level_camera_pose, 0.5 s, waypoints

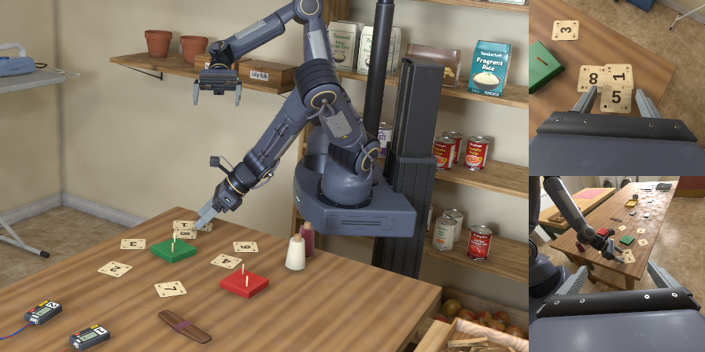R -110 450 1906, 1 46 -89, -100 5 2, 110. L -120 711 1642, -65 76 1, 2 0 100, 71. Camera 738, 2 33 94, 100 -7 0
R473613726501546411400505502110 L470678660435576501502500600071

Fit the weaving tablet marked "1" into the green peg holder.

R473613726501546411400504502110 L470681661435576501502500600068
